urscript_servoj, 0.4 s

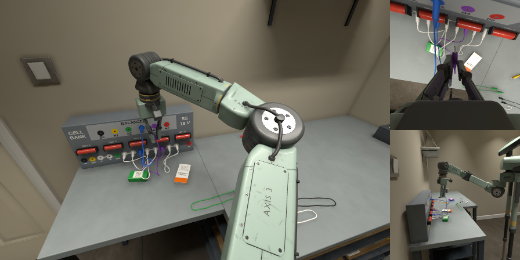R joints 14 114 -79 85 111 -98 33, 681 299 186, 6 6 -100, 67 -74 0, 10. Torso joints 567. Base. Camera 242 24 518, 82 23 -53, 27 -96 0
servoj([0.2480, 1.9962, -1.3734, 1.4841, 1.9418, -1.7123, 0.5773])
rq_move(233)
set_torso([0.567])
set_base([0.000, 0.000, 0.0000])

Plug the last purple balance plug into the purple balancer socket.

servoj([0.1693, 1.9652, -1.3860, 1.3743, 1.8681, -1.7444, 0.7370])
rq_move(254)
set_base([0.000, 0.000, 0.0002])
